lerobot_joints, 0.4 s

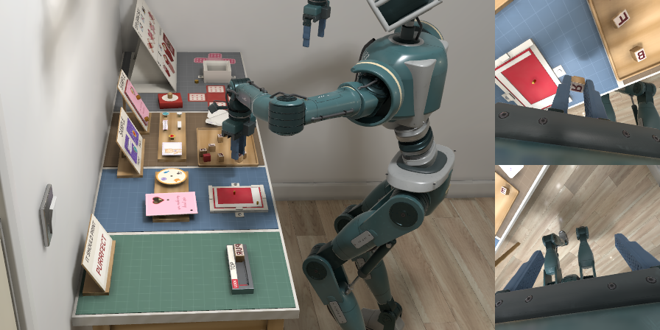R joints 122 42 -93 108 -61 100 -112, 382 -153 304, 0 0 -100, 0 -100 0, 110. L joints 113 73 -121 117 92 -79 37, 385 337 88, 0 0 -100, -10 -100 0, 21. Torso joints 348. Base. Camera -454 1845 1069, 41 -76 -51, -87 -49 4
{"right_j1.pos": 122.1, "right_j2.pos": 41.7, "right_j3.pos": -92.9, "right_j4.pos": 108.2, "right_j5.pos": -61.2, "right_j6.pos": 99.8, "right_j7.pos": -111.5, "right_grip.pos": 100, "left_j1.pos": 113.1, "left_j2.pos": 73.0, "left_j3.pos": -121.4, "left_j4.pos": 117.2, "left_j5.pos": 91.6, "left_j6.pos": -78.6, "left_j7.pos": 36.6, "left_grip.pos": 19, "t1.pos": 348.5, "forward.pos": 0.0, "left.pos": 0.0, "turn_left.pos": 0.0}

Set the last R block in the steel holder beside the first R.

{"right_j1.pos": 122.1, "right_j2.pos": 41.7, "right_j3.pos": -92.9, "right_j4.pos": 108.3, "right_j5.pos": -61.2, "right_j6.pos": 99.8, "right_j7.pos": -111.5, "right_grip.pos": 100, "left_j1.pos": 114.9, "left_j2.pos": 93.2, "left_j3.pos": -119.1, "left_j4.pos": 119.2, "left_j5.pos": 86.5, "left_j6.pos": -87.0, "left_j7.pos": 54.8, "left_grip.pos": 12, "t1.pos": 348.5, "forward.pos": 0.1, "left.pos": -0.1, "turn_left.pos": 0.0}
